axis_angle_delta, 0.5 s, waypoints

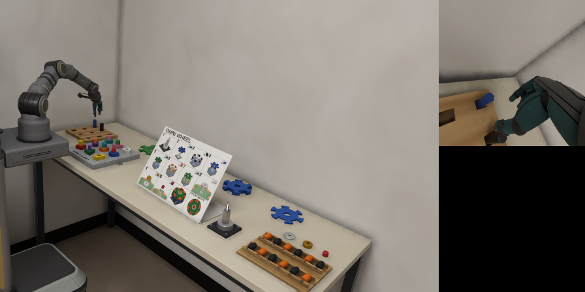R 590 322 916, -1 0 -100, 86 51 -1, 26, tips 13 12 105, 13 66 105, 5 36 62. Base. Camera -680 -1651 1597, 74 58 -33, 65 -75 13

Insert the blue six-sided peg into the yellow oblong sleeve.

position: 0.8 3.7 -2.1; rotation: -0.20 -0.12 -0.97 0.4; thumb: 0.0 0.0 0.0; index: 0.0 0.0 0.0; middle: 0.0 0.0 0.0
base: 0.0 0.0 0.0
